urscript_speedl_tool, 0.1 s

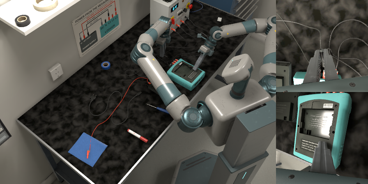R 330 1430 1364, -43 85 -30, 55 51 66, 0. L 123 1414 1484, -2 100 0, 45 0 89, 10. Base. Camera 1501, -2 77 63, 100 3 0

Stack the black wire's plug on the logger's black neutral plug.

speedl(in_tool([0.000, 0.000, 0.000, 0.00, 0.00, 0.00]), a=5) # right
rq_move(255) # right
speedl(in_tool([-0.048, -0.011, 0.090, -0.01, -0.03, -0.16]), a=5) # left
rq_move(254) # left
set_base([0.000, 0.000, 0.00])
